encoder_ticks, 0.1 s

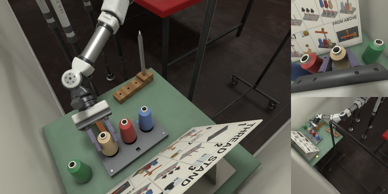R joints 9 89 116 72 -28 -57 78, 874 -451 880, 84 -22 -49, -26 -97 0, 44. Torso joints 674. Base. Camera 1135 -504 1379, -46 41 -79, 72 69 -7
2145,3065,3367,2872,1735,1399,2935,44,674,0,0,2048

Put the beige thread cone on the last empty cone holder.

2144,3063,3368,2874,1740,1398,2931,55,674,0,0,2048
